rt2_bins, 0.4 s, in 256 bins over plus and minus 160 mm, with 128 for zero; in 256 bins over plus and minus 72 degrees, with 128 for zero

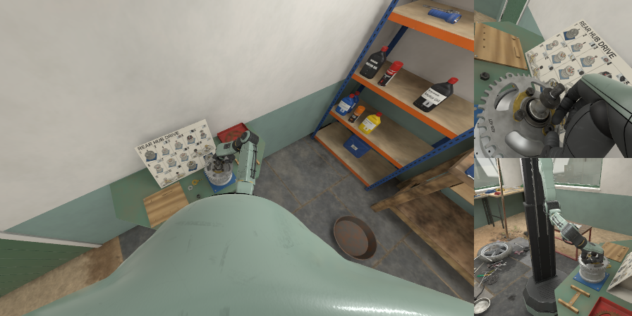R 609 48 142, 3 7 -100, 22 97 8, 5, tips 22 39 129, 24 74 131, 8 53 89, -13 48 79. Base. Head -3 58. Camera 100 -4 992, 53 -3 -85, -5 -100 0

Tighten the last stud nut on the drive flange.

0 128 129 128 128 128 130 245 128 128 128 128 128 128 128 128 128 128 128 128 128 128 128 128 128
